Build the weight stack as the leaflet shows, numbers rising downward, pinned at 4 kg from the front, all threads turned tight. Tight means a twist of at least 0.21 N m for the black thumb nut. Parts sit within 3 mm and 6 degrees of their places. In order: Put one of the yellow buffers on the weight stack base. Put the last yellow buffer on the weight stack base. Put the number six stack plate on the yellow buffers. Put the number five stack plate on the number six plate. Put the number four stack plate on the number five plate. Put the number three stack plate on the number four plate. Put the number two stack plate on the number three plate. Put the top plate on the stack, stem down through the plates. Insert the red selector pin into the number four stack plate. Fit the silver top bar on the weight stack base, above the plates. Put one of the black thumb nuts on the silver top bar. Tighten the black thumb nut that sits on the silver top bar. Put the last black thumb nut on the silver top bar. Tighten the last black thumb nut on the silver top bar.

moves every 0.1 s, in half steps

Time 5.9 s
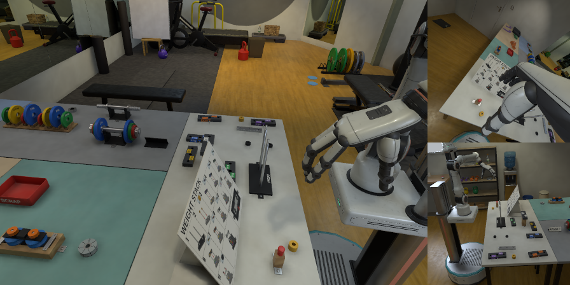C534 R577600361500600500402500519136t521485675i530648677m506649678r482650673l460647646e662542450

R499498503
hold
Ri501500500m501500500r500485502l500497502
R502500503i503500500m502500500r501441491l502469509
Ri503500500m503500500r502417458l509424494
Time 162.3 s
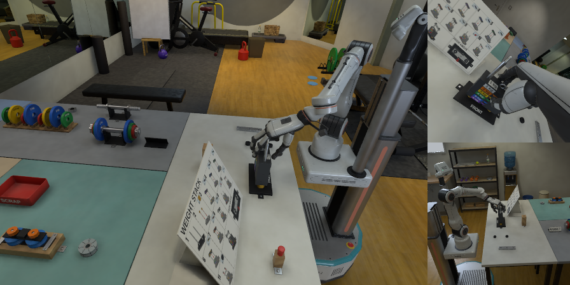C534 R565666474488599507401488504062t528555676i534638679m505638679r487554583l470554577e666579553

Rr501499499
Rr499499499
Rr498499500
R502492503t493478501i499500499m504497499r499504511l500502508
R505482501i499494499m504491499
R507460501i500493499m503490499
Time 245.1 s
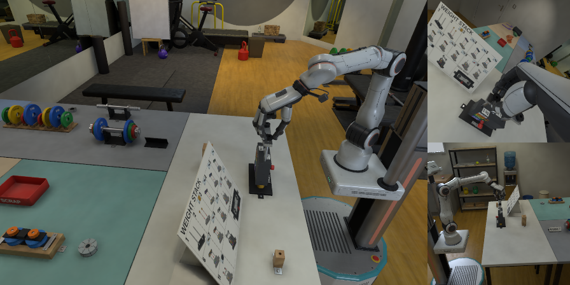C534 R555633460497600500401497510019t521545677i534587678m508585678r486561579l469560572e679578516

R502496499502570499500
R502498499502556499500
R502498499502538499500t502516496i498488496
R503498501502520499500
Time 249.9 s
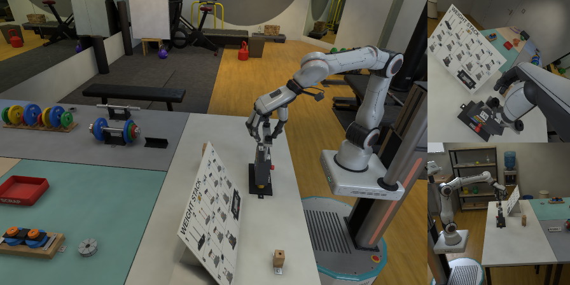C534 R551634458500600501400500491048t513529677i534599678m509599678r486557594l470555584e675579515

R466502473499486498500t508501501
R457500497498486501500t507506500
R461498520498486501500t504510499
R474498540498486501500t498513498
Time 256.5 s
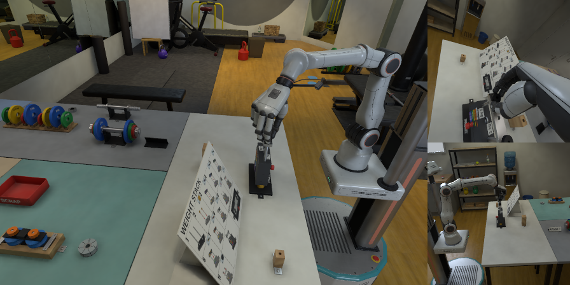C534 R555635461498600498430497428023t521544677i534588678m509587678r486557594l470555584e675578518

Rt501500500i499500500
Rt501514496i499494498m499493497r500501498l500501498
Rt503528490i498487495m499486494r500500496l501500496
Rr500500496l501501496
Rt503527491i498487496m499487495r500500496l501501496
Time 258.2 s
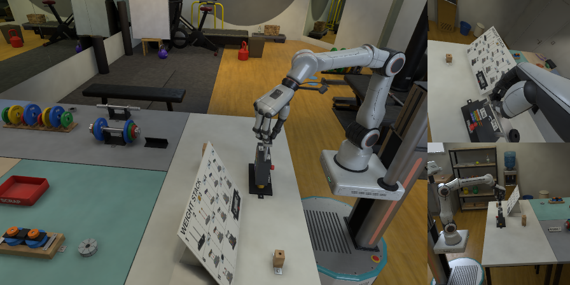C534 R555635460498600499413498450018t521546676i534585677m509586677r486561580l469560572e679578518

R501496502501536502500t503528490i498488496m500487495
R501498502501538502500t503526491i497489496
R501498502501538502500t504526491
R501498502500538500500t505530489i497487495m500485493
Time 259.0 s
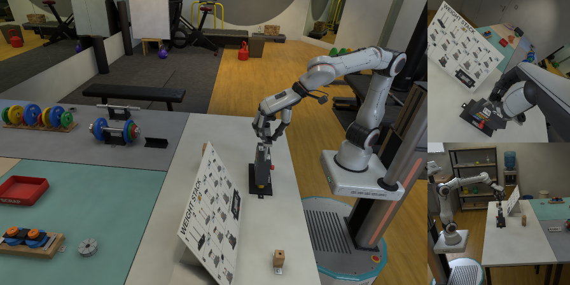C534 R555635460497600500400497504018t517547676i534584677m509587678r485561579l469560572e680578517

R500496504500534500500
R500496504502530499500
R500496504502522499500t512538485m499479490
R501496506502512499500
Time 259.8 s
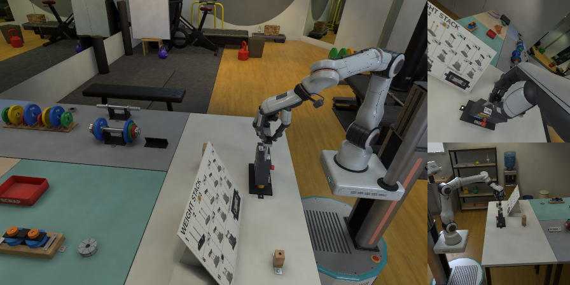C534 R555635460497600501403497523018t516546676i535584677m510587678r485561579l469560572e676578515

R503496505500506500500
R503496505500508500500t515538484i496484493
R501496506499514498500
R500496504499524498500
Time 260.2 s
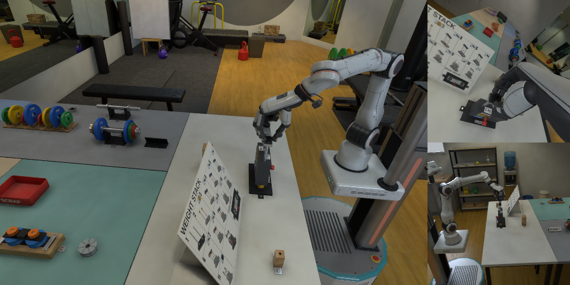C534 R555635460497600501405497530018t517546676i535584677m510587678r485561579l469560572e676579514

R502496503500530500500t516538484
R502496503500532500500
R502496503500534500500
R502496503501532497500t518539484
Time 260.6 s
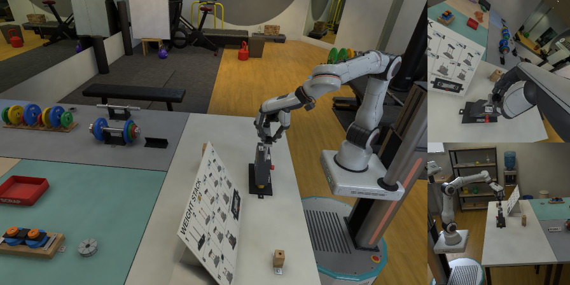C534 R555635460497600501413497550018t516546676i535584677m510587678r485561579l469560572e672579510

R502496503501526497500
R502496503500520500500
R502496503500512500500t520539483m498478489
hold
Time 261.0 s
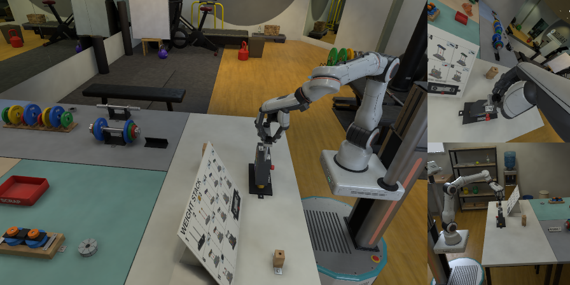C534 R555635460497600502419497559018t516546676i534584677m510588678r485561579l469560572e668580507

hold
Rt516530489i497488495m498483492
Rt506511498i499496499m499494498
Rt500499500i500501500m500501500
Ri500501500m500501500
Rt501499500i500502500m500502500
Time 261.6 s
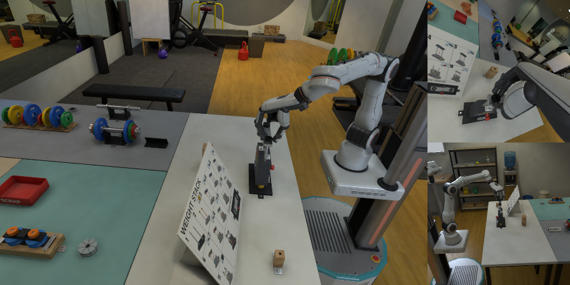C534 R555635460498600502420497559023t515543676i535586677m510589679r485561579l469560572e668581507

Rt501499500i500502500m500502500
Rt502495500i500506500m500505500r500499502l500499502
Rt504489500i499513500m500509499r500500505
Rt504491500i499510500m499507499r500497508l500498505
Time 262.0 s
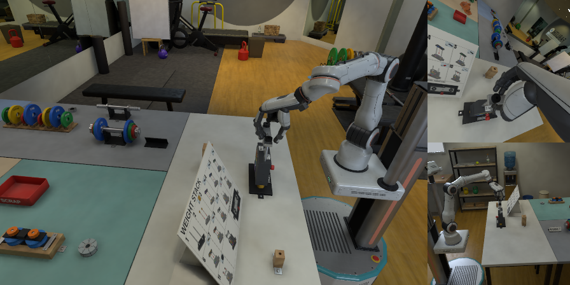C534 R555635460498600502420497560039t518536676i534596677m510597678r485561583l468559574e668581507

Rt503496501i499505501r500499504l502497508
Rt502500500r501496506l501499505
Rr501497505l500501504
Rl500500502
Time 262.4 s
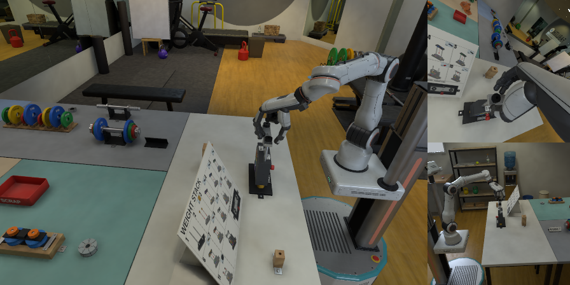C534 R555635460498600502420497560043t521534676i534598678m509598678r486556591l469557581e668581507

Ri500501500r500500503l500500502
hold
R502496503t501497500i500504500m500504500r499501502l501499502
R504486502t501491500i500509500m500509500l501499501
R505472501t500486500i500513500m500514500l501499501
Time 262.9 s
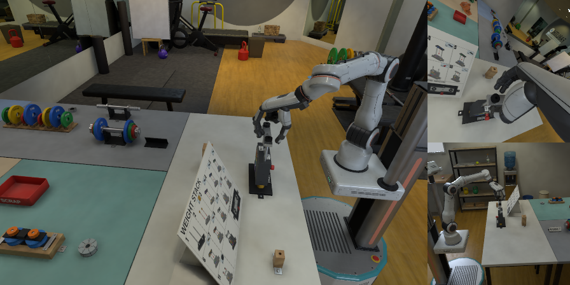C534 R555633460498600502420497560056t521528676i534605678m509605678r486557594l470556584e668581507

R518456499t500485500i500514500m500514500l501499501
R534446499
R554444497
R564454496
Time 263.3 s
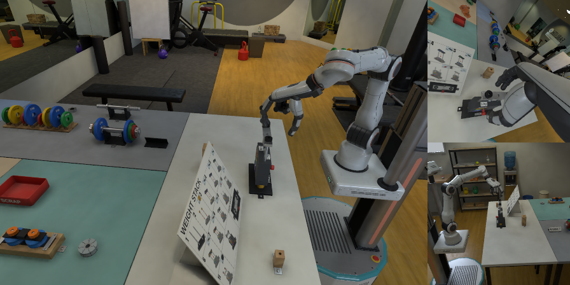C534 R564622459497600501420497560079t521516676i534616678m509617678r486557594l470555585e671580509

R570458494
R575456494
R572458493
R564464496
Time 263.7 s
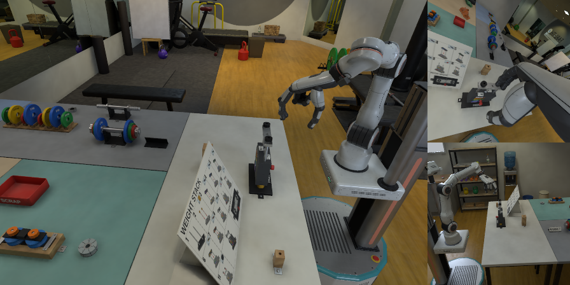C534 R578614458497600501420496560080t521516676i534617678m509617678r486557594l470555585e678578513

R549472497
R531482498
R514492501
hold
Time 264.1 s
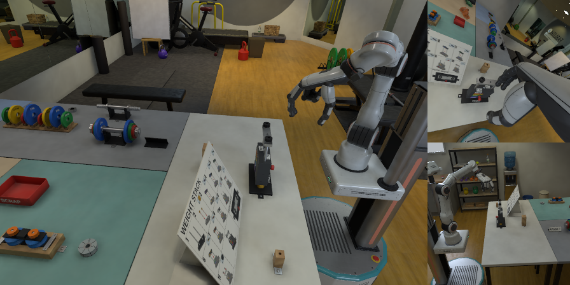C534 R585610457497600502420497560080t521516676i534617678m509617678r486557594l470555585e681578515

hold
hold
hold
R501498502
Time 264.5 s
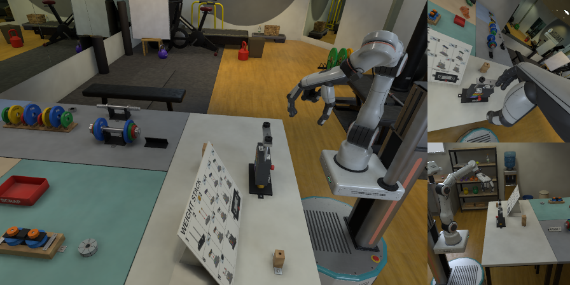C534 R585610457498600502420497560080t521516676i534617678m509617678r486557594l470555585e681578515

hold
hold
hold
hold
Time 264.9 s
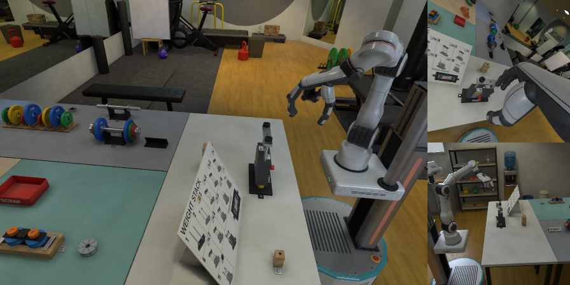C534 R585610457498600502420497560080t521516676i534617678m509617678r486557594l470555585e680578515

hold
hold
hold
hold
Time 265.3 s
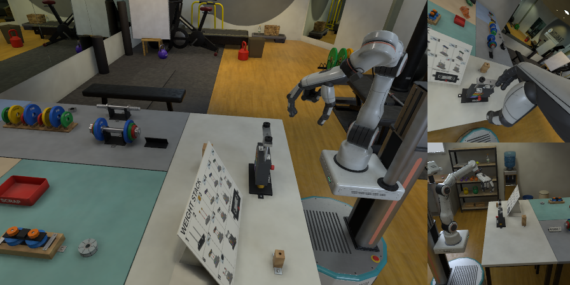C534 R585610457498600502420497560080t521516676i534617678m509617678r486557594l470555585e680578515

done
